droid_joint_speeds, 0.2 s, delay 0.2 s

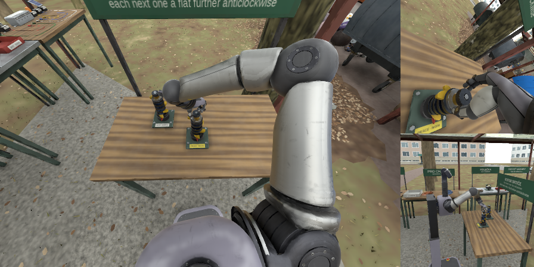R joints 129 17 49 102 93 80 -53, 509 -71 192, 0 0 -100, 58 -81 -1, 44, tips 13 11 105, 20 67 106, 5 67 105, -8 34 55. Torso joints 818. Base. Head -11 57. Camera 120 -14 628, 54 -10 -84, -19 -98 0

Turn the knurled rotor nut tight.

[0.02, 0.05, -0.01, 0.06, -0.07, -0.08, -0.10, 0.60, 0.000, 0.012, 0.000, 0.000, -0.017, 0.000, 0.000, -0.013, 0.000, 0.000, 0.000, 0.000, 0.000, 0.000, 0.000, 0.00, 0.00, 0.00]
